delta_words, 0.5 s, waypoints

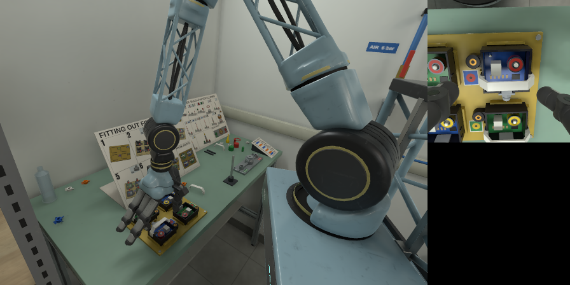R -125 506 503, -1 100 -2, -65 -2 -76, 89, tips 0 -57 176, 30 125 157, 0 55 178, -30 119 162. Base. Camera 584, 3 43 90, 100 -8 0

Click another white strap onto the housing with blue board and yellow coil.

R right 51 up 17 away 97 cw 43 close 1t500500500i500499500m500499499r500505495 B500500500
